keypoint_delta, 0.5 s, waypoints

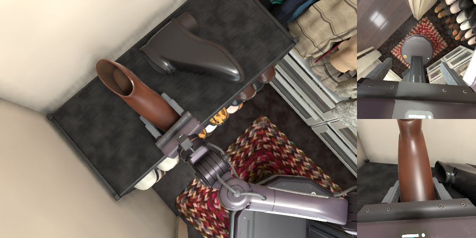R -62 922 135, -64 27 72, 70 -16 69, 66. L 191 742 -328, 0 100 0, 7 0 100, 110. Camera 1912, -1 99 12, 100 1 0

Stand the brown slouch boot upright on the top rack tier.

R496516501498485502487512489 L501500499499500501499500501
